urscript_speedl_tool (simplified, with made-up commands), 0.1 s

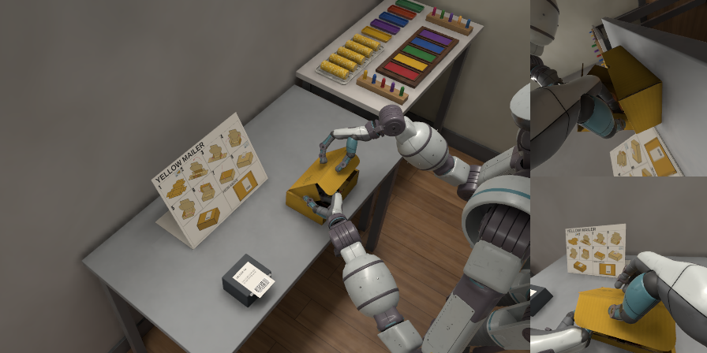R 230 1335 1248, -41 77 -49, -79 -4 61, 41, tips 23 27 153, 30 88 155, 6 88 155. L 153 1425 1167, -77 21 60, -62 -1 -79, 0, tips 23 -48 152, 30 -66 154, 6 -67 154. Base. Camera 1528, 0 75 66, 100 0 0

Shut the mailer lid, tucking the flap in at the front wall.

right: speedl(in_tool([0.000, 0.000, 0.000, 0.00, 0.00, 0.00]), a=5)
right: rq_move(170)
right: set_thumb([0.000, 0.000, 0.000])
right: set_index([0.000, 0.000, 0.000])
right: set_middle([0.000, 0.000, 0.000])
left: speedl(in_tool([0.000, 0.000, 0.000, 0.00, 0.00, 0.00]), a=5)
left: rq_move(255)
left: set_thumb([-0.005, 0.065, 0.020])
left: set_index([0.005, -0.045, 0.015])
left: set_middle([-0.001, -0.026, 0.009])
set_base([0.000, 0.000, 0.00])
